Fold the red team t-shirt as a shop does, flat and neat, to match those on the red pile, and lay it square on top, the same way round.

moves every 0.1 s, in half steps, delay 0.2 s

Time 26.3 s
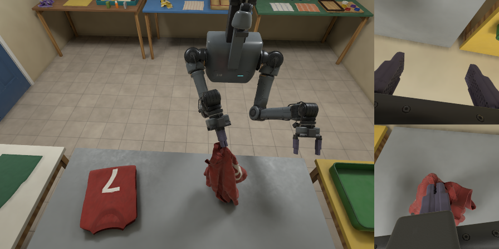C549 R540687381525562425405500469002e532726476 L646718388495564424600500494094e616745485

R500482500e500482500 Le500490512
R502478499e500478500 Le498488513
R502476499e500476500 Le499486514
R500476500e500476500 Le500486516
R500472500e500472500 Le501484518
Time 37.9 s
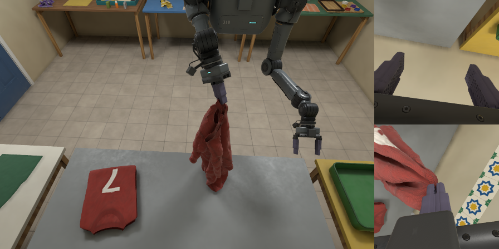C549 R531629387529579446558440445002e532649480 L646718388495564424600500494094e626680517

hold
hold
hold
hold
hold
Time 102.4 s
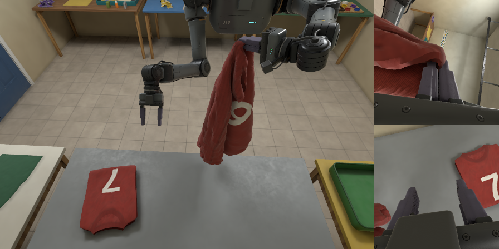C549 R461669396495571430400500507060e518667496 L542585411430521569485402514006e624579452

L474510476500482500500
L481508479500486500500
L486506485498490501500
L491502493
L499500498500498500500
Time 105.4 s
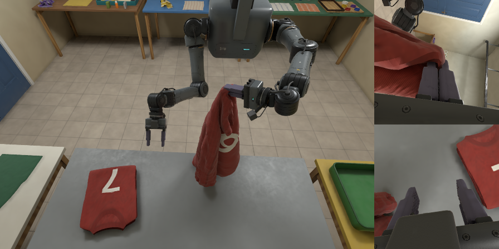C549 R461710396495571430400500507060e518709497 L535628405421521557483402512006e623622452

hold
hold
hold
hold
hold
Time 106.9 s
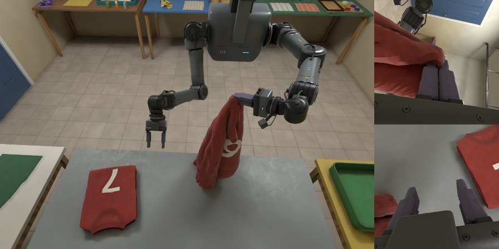C549 R461711396496571430400500506060e518710497 L549638403419521555483402512006e639626451

L555536495500496500500
L554538496500496500500
L553538494500494500500
L551538495499494498500
L552538497499494498500
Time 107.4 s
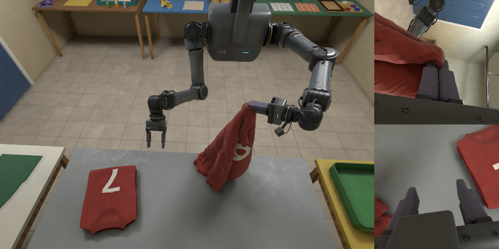C549 R461711396496571430400500506060e518710497 L564648401417521551482402511006e653630453

L553540494499494498500
L553542494499494498500
L549540496499496498500
L551540495499494498500
L551542495499494498500
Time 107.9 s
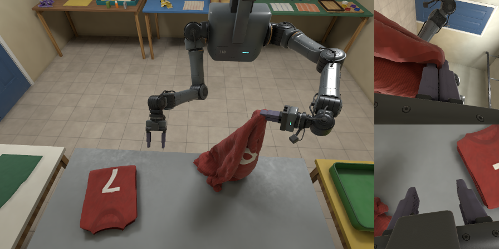C549 R461711396496571430400500506060e518710497 L578659400414522546480403510006e663633456

L551544495499494498500
L549542496499494498500
L549542496499494498500
L548542495499494498500
L550544494501494497500
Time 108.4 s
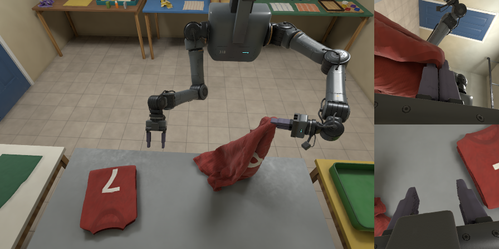C549 R461711396496571430400500506060e518710497 L592671399412524540478403510006e671636459

L549544496501494497500
L549544496498492497500
L549544496498492497500
L547544497498492497500
L547546497499492498500
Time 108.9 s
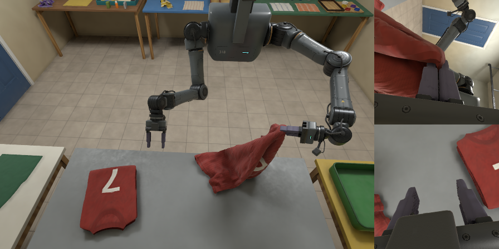C549 R461711396496571430400500506060e518710497 L606683397410527534475404509006e676640462

L547546497501492497500
L547546497500492496500
L547546497498492497500
L545544497498494497500
L537536499499494498500
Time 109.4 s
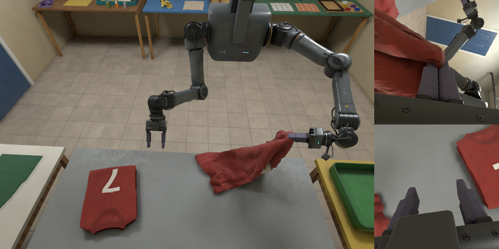C549 R461711396496571430400500506060e518710497 L619696396408529527472404508006e680645465

L525526499499496498500
L513514499
hold
hold
hold
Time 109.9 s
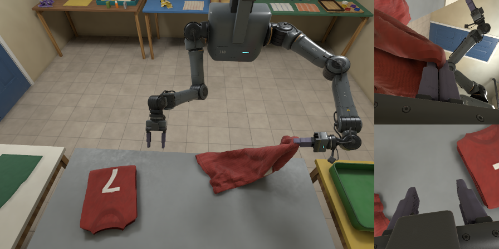C549 R461711396495571430400500506060e518710497 L626704396408531523470405508006e680648465

hold
hold
hold
L502500499
hold
L500500500
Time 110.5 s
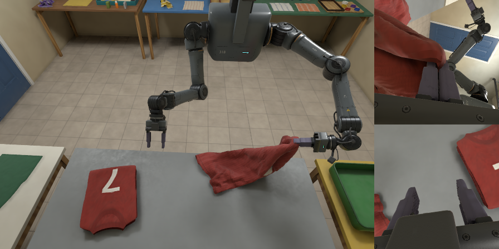C549 R461711396495571430400500506060e518710497 L627704396408531523470405508006e680648465

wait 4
R503502498
R519506496500496500500
R540512493503488501500
R563518488504480502500
R577524485505476501500
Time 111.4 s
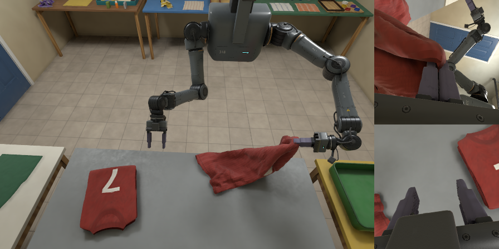C549 R464712395497571430400500504060e519710497 L626704396408531523470405508006e680648465

R586526484505474501500
R581524484505476501500
R549516489503484501500
R514504496e495500499
R500500500e480502498
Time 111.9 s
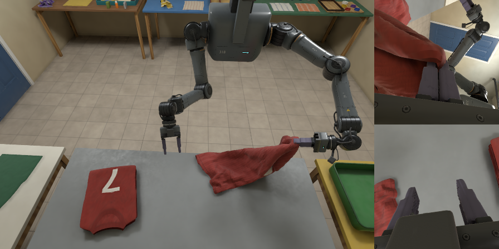C549 R484719391511575434402499482060e526709498 L627704396408531523470405508006e680648465

Re480502498
Re483500494
Re480500493
Re477500493
Re475498494
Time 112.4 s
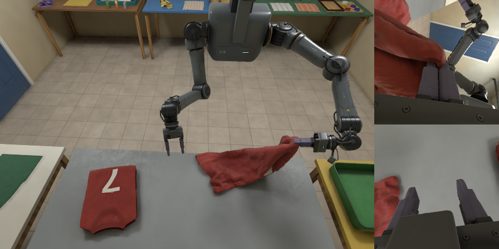C549 R485719391511574434402498481060e520710497 L627704396408531523470405508006e680648465

R502500499500498500503e471498494
R531508493503490501500e480496493
R566520489505480501500e502494492
R584526485505474501500e514494492
R589528485505472501500e514492489
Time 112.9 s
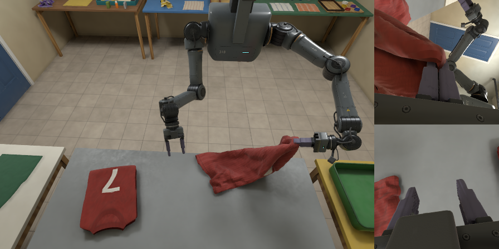C549 R489720390514575436403498476060e515709496 L626704396408531523470405508006e680648465

R586526484505472501500
R586526484505474501500
R587526486505474501500
R585526487505474501500
R569520487504478500500
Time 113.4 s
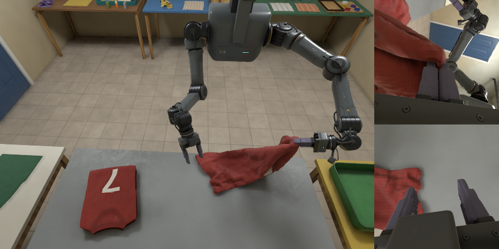C549 R514728385528579446412499452063e517707493 L626704396408531523470405508006e680648465

R550516491503484501500
R527508495503490501500
R509502499
R500500500
hold
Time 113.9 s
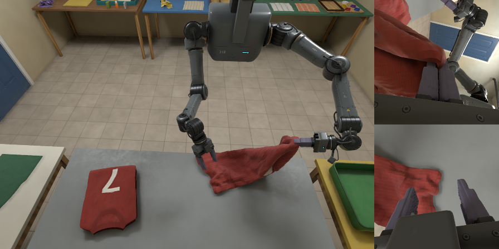C549 R528732383536581454421500439063e518704489 L627704396408531523470405508006e680648465

hold
hold
hold
hold
R500502500
R500506500e499508503 L500498500e504502502
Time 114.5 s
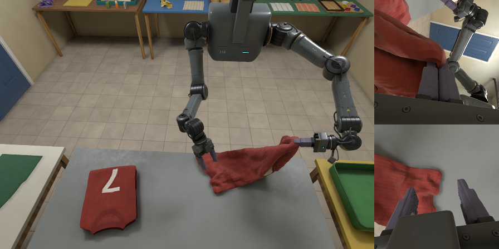C549 R528732383536581454421500439063e518705489 L626704396408531523470405508006e680648465

R500512500e501516502 Le507504503
R500518500e500520500 Le507506503
R500522500e500524500 Le507508503
R500526500e499528503 Le508510505
R500530500e501532502 Le508512505
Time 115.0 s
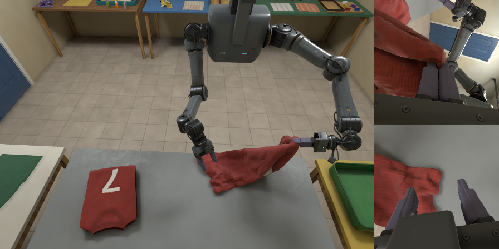C549 R528736383536581454421500439063e518709489 L626703396408531523470405508006e681650466

R500532500e500536500 Le510514506
R500536500e500538500 Le510516506
R500538500e499540503 L500498500e509516507
R500542500e499540503 Le509518507
R500542500e498542501 Le508518505
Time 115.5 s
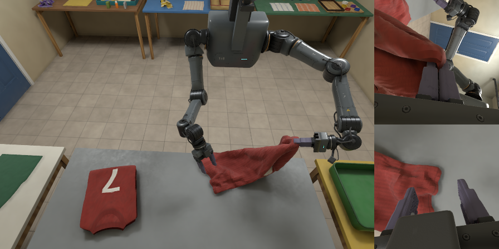C549 R528745383536581454421500439063e518718490 L626703396408531523470405508006e684654467

R500542500e498542501 Le506520506
R499540498e498542501 Le506520506
R502540499e501542502 Le506522506
R502538499e501542502 Le506522506
R500536500e503540501 Le503522505
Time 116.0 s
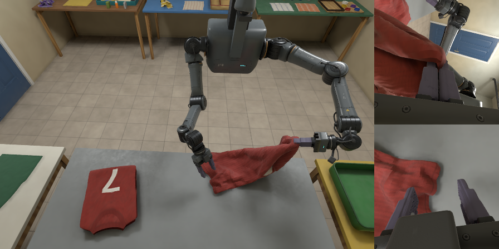C549 R528757383536581454421500439063e517730490 L626703396408531523470405508006e686659469

R500534500e501536502 Le503520505
R500530500e501532502 L500500500e502518503
R500526500e498528501 Le501516502
R500522500e498522501 Le501514502
R499516498e499516503
